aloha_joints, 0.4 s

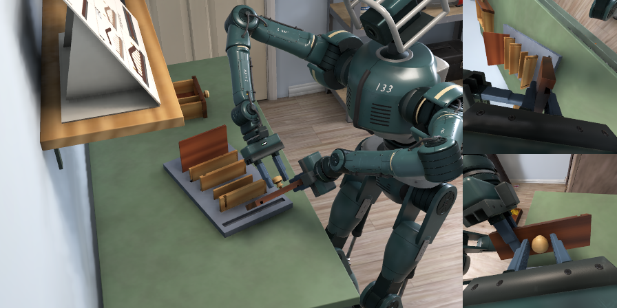R joints 123 31 -137 110 -14 26 104, 427 -19 169, 0 71 -71, 100 3 2, 42. L joints 111 38 -126 129 -122 19 117, 374 -2 139, 22 -69 -69, 0 71 -71, 16. Torso joints 415. Base. Camera 1258 1126 1281, -42 -70 -58, -83 55 -6
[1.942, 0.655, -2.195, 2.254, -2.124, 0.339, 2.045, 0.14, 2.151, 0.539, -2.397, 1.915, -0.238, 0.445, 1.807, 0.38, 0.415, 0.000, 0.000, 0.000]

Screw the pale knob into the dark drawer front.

[1.942, 0.657, -2.194, 2.255, -2.128, 0.341, 2.046, 0.00, 2.026, 0.633, -2.226, 1.914, -0.598, 0.505, 1.176, 0.38, 0.415, 0.000, 0.000, 0.000]
